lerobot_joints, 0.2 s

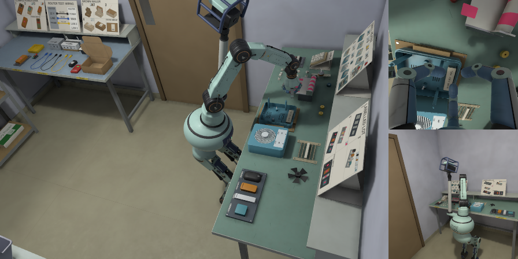R joints -42 16 104 -7 50 54, 343 320 134, 2 6 -100, 99 -15 1, 33, tips 0 -25 133, 21 12 133, -21 12 133. Torso joints 196. Base. Camera 849 -1249 1569, -47 53 -71, 85 50 -18
{"j1.pos": -41.7, "j2.pos": 16.1, "j3.pos": 103.6, "j4.pos": -6.8, "j5.pos": 49.6, "j6.pos": 54.0, "grip.pos": 23, "thumb_x.pos": 0.0, "thumb_y.pos": -24.6, "thumb_z.pos": 133.0, "index_x.pos": 21.1, "index_y.pos": 12.4, "index_z.pos": 132.9, "middle_x.pos": -21.0, "middle_y.pos": 12.3, "middle_z.pos": 133.0, "t1.pos": 195.8, "forward.pos": 0.0, "left.pos": 0.0, "turn_left.pos": 0.0}

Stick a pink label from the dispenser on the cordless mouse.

{"j1.pos": -46.4, "j2.pos": 25.0, "j3.pos": 92.0, "j4.pos": -6.2, "j5.pos": 56.0, "j6.pos": 49.7, "grip.pos": 23, "thumb_x.pos": 0.0, "thumb_y.pos": -24.5, "thumb_z.pos": 132.9, "index_x.pos": 21.1, "index_y.pos": 12.0, "index_z.pos": 133.3, "middle_x.pos": -21.3, "middle_y.pos": 12.4, "middle_z.pos": 133.1, "t1.pos": 195.7, "forward.pos": -0.2, "left.pos": 0.1, "turn_left.pos": 0.0}
